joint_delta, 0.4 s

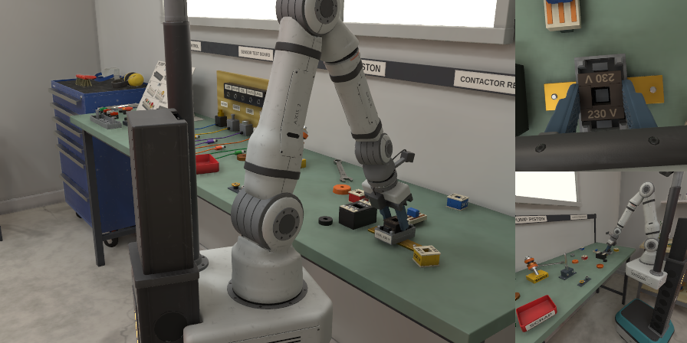R joints -21 9 143 -19 3 22, 440 139 48, 41 14 -90, 31 -95 0, 41. Torso joints 477. Camera -245 -931 567, 28 91 -30, 96 -30 -1

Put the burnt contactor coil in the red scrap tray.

R498481494553524448490
